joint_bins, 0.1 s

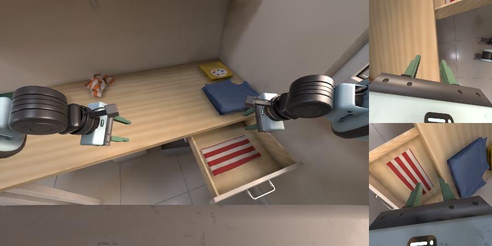R joints 121 63 -97 128 70 -69 -23, 485 -239 944, 42 15 -90, 91 1 42, 44. L joints 112 67 -85 138 72 -67 -20, 431 202 958, 39 -30 -87, -91 0 -41, 50. Torso joints 406. Base. Head 0 52. Camera 189 -1 1305, 62 0 -78, 0 -100 0

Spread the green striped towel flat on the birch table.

128 128 128 128 128 128 128 102 128 128 128 128 128 128 128 115 128 133 139 130 128 128
